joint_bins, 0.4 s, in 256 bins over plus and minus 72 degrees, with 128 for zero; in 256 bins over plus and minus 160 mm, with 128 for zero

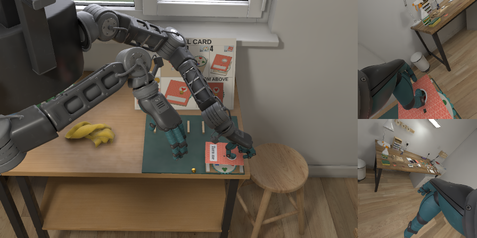R joints 99 8 -79 92 62 -97 79, 522 92 433, 0 0 -100, 100 0 0, 96, tips 15 -12 123, 21 106 124, 4 106 125, -13 107 122. L joints 8 58 -27 98 19 -65 74, 512 474 43, 1 1 -100, -75 -66 -1, 13, tips 18 -27 106, 18 -66 108, 6 -44 71, -10 -41 63. Torso joints 463. Base. Camera 1070 -441 1249, -50 52 -70, 70 71 3

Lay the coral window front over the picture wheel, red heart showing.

128 128 128 128 128 128 128 255 128 128 128 128 128 128 128 128 128 128 128 128 129 124 127 124 125 128 130 0 128 128 128 128 128 128 128 128 128 128 128 128 128 128 128 128
